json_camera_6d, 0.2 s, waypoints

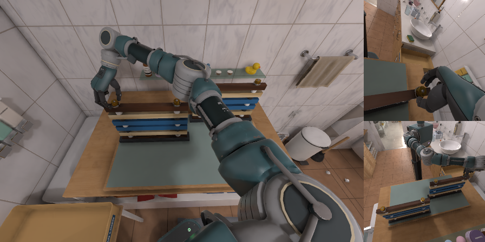R -283 -80 569, -1 64 77, -56 63 -54, 35, tips 15 22 124, 24 72 126, 6 72 125, -10 40 66, -22 39 59. Base. Head -32 50. Camera 1529, 0 -65 -76
{"arm": {"position": [-0.283, -0.080, 0.569], "rotation": [0.832, 0.429, -0.353, -0.555, 0.634, -0.538], "gripper": 0.035, "thumb": [0.015, 0.022, 0.124], "index": [0.024, 0.072, 0.126], "middle": [0.006, 0.072, 0.125], "ring": [-0.010, 0.040, 0.066], "little": [-0.022, 0.039, 0.059]}, "base": [0.000, 0.000, 0.000], "head": [-0.559, 0.865]}

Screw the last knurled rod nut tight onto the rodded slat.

{"arm": {"position": [-0.282, -0.081, 0.569], "rotation": [0.839, 0.419, -0.347, -0.544, 0.643, -0.539], "gripper": 0.035, "thumb": [0.015, 0.022, 0.124], "index": [0.024, 0.072, 0.125], "middle": [0.007, 0.072, 0.125], "ring": [-0.010, 0.040, 0.066], "little": [-0.021, 0.040, 0.059]}, "base": [0.000, 0.000, 0.000], "head": [-0.558, 0.866]}
